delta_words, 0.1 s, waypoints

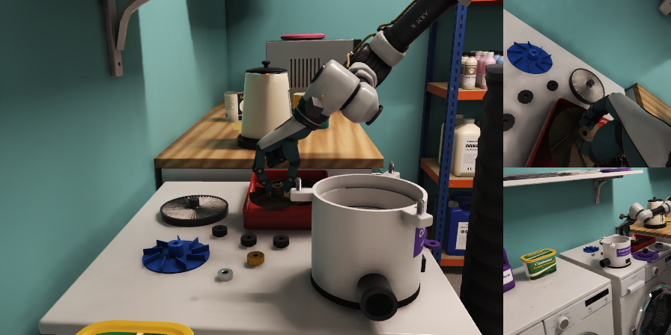R 43 281 829, 0 100 0, -96 0 28, 19, tips 16 28 124, 24 61 126, 6 63 125, -10 43 55, -22 42 50. Base. Camera 354, -1 28 96, 100 3 0

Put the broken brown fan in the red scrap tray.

R left 1 down 4 close 15t501509498i499496498m500495498r500500500l501499500 B500500500
